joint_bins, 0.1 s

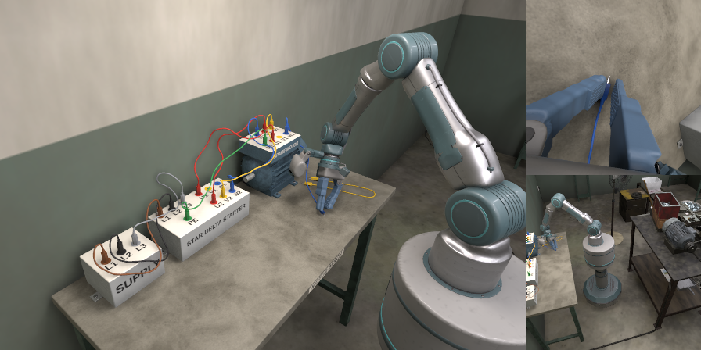R joints 7 44 106 25 55 -11, 484 30 26, -32 38 -87, 30 91 29, 13. Torso joints 179. Base. Camera -196 765 731, 70 -50 -52, -56 -83 4

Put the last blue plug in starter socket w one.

129 128 129 129 126 126 37 128 128 128 128
